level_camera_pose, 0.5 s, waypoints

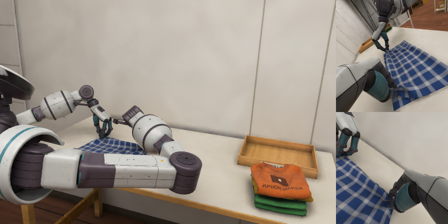R -119 642 1471, 5 99 13, 31 -14 94, 0, tips 20 47 154, 30 66 155, 6 62 155. L -356 644 1618, 0 100 0, -91 0 41, 0, tips 21 -44 154, 30 -63 155, 5 -65 155. Base. Camera 1487, 1 30 96, 100 -3 0
R470661618505599513531486594000t500500500i500500500m500500500 L411661654500600500409500541000t500500500i500500500m500500500 B500500500

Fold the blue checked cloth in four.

R470655617511594531530467589000t503519494i499489496m501494497 L411656654500600500409500541000t501481494i499513495m501506497
